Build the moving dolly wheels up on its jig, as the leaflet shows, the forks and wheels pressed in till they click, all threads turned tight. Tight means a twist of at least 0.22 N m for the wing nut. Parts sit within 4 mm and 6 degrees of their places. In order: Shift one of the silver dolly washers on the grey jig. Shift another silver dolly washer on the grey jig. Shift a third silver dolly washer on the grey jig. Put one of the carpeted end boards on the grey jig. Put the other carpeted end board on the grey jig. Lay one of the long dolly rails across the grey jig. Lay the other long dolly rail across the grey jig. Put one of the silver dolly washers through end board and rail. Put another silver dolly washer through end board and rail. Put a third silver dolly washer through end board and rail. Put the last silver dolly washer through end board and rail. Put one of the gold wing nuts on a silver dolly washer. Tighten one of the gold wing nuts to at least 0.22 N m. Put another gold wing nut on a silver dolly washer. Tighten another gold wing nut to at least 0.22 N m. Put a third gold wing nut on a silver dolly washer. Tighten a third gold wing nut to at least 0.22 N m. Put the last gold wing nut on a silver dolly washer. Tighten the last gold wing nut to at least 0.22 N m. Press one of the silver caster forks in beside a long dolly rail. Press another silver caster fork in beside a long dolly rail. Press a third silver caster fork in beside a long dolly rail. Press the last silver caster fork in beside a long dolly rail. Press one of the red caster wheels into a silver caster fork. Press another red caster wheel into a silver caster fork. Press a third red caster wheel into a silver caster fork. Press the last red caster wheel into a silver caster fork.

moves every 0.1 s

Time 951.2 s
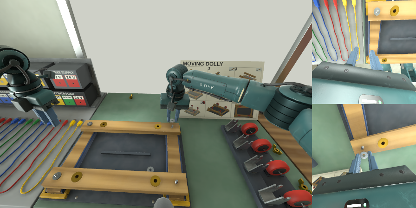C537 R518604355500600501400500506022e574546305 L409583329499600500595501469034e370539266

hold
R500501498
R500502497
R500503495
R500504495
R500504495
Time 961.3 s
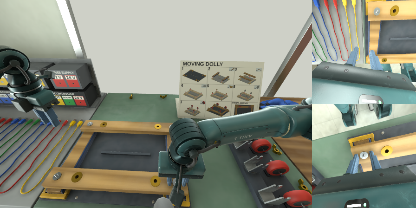C537 R515610294501600502400501506032e589549300 L409583329499600500595501469034e370539266

hold
R502495500
R505485500
R516477500500501500500
R534473500499504500500
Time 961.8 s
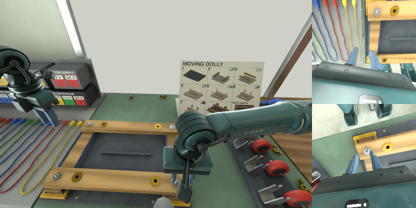C537 R520603294501600501400501507034e592546299 L409583329499600500595501469034e371539266

R551475500499507500497
R562482500500507500500
R566489500500507500500e558493442
R567493500499507500500e553494434
R568497500499507499500
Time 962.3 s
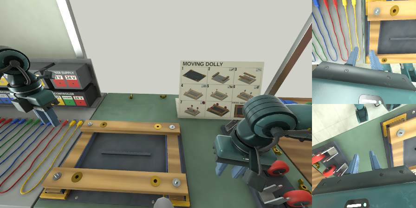C537 R552595294500600501402500520031e621541273 L409583329499600500595501469034e370538266

R568500500500507499500
R568503501500506499500
R568506501500506500500
R568510501500507500500
R567513501500507499500
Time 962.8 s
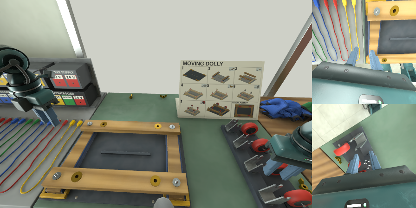C537 R588598294500600500405500531031e634543237 L409582329499600500595501469034e370539266

R566517501499507499500
R565521501499507499500
R559526501500507499500
R549529501501505499500
R536528501500503500500
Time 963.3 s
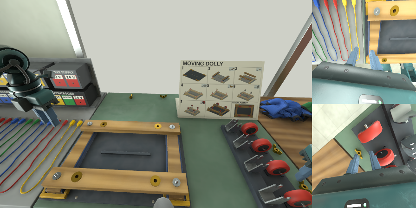C537 R616609293500600499409501541031e633543222 L409583329499600500595501469034e370539266

R520521501
R508512501
R503505500501500499500
hold
hold
